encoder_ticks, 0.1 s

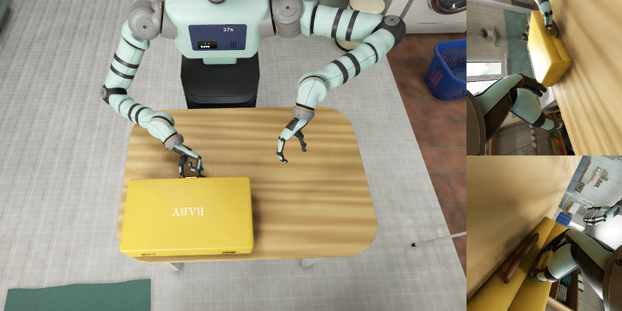R joints 29 39 -31 118 36 -44 -44, 542 -97 58, 92 0 -40, 0 100 0, 23, tips 10 14 104, 12 62 105, 5 38 52. L joints 85 89 -75 131 64 -51 23, 516 228 167, 55 29 -79, -46 89 0, 61, tips 13 -2 105, 18 -76 106, 3 -76 105. Torso joints 191. Base. Camera 937 28 981, -46 2 -89, 2 100 1
2380,2487,1692,3396,2459,1547,1548,23,10,14,104,12,62,105,5,38,52,3013,3059,1200,3544,2775,1462,2305,61,13,-2,105,18,-76,106,3,-76,105,191,0,0,2048

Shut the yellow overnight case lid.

2381,2487,1690,3393,2461,1546,1548,24,10,14,104,12,64,105,5,37,53,3013,3059,1200,3544,2776,1462,2305,61,13,-2,105,18,-76,106,3,-76,105,191,0,0,2048
